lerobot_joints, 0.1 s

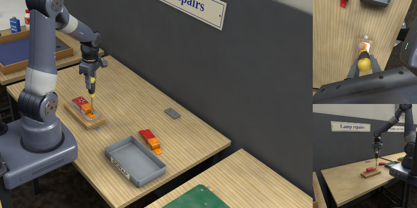R joints -24 18 110 0 52 -94, 364 139 225, 0 1 -100, -88 -47 -1, 31. Torso joints 589. Base. Camera -383 -1091 1136, 56 60 -57, 76 -64 8
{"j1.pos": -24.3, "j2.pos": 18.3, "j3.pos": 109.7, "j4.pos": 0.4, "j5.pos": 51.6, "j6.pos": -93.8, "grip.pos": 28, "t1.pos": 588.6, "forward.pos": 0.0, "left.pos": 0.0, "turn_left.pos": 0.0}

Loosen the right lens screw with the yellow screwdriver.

{"j1.pos": -23.9, "j2.pos": 18.5, "j3.pos": 109.6, "j4.pos": 0.6, "j5.pos": 51.7, "j6.pos": -123.5, "grip.pos": 20, "t1.pos": 588.4, "forward.pos": -0.2, "left.pos": -0.2, "turn_left.pos": 0.0}
